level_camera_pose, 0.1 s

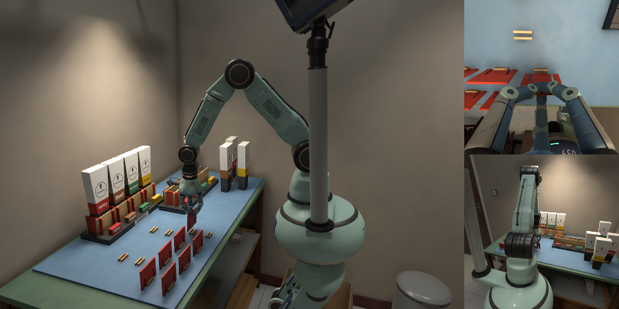R -159 588 1130, 0 100 0, 74 0 68, 0, tips 0 -6 145, 5 2 146, -10 6 146. Base. Camera 693, 0 29 96, 100 -1 0
R460647533500600500574500568000t500500500i500500500m500500500 B500500500

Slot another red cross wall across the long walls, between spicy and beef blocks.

R458642539500600500560500580025t500521486i474485476m529483477
